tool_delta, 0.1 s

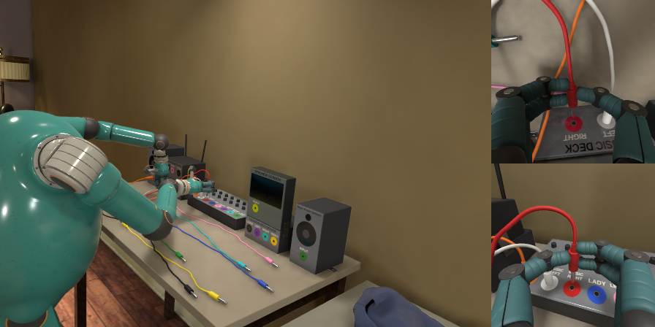R -116 437 1499, 57 11 82, 82 -7 -56, 6, tips 0 -11 128, 12 11 129, -12 12 130. L -335 521 1596, 2 99 12, -59 -8 80, 6, tips 0 11 129, 12 -12 130, -12 -12 131. Base. Camera 554, 2 22 98, 100 -9 0

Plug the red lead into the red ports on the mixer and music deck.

R494499501500501500494t500514490i500488493m500487492 L495501501500497502494t500490493i500509496m500512494 B500500500
